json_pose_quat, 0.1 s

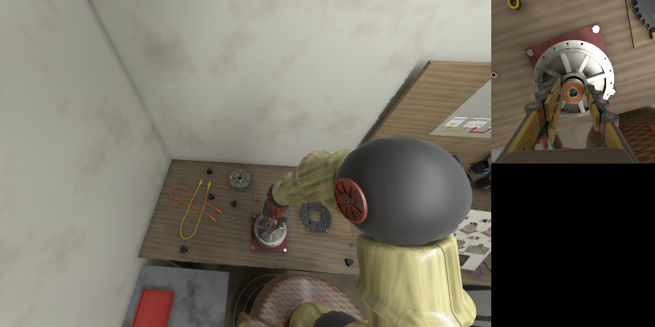R 332 206 138, 0 -1 -100, 0 -100 1, 35. Base. Camera 41 218 975, 53 20 -82, 35 -94 0
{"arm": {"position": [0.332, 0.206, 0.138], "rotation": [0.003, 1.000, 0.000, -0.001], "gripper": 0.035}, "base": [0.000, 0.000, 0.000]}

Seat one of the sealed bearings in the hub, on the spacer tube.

{"arm": {"position": [0.332, 0.206, 0.133], "rotation": [0.003, 1.000, 0.000, -0.002], "gripper": 0.000}}
